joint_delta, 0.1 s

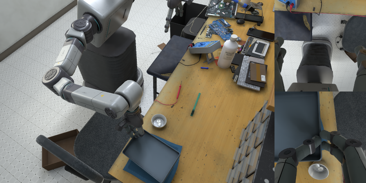R joints 105 72 -62 74 -107 102 6, 661 -577 844, 10 -15 -98, -98 14 -12, 0, tips 0 -6 144, 12 7 146, -12 7 146. L joints 147 16 -84 94 123 -101 173, 565 -27 1022, 0 0 -100, 0 -100 0, 126, tips 0 75 145, 12 -74 147, -12 -74 147. Torso joints 61. Camera 902 -843 1609, -36 48 -80, 85 52 -8

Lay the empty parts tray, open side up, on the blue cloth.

R491498477533448490436501t500524485i500476486m500476486
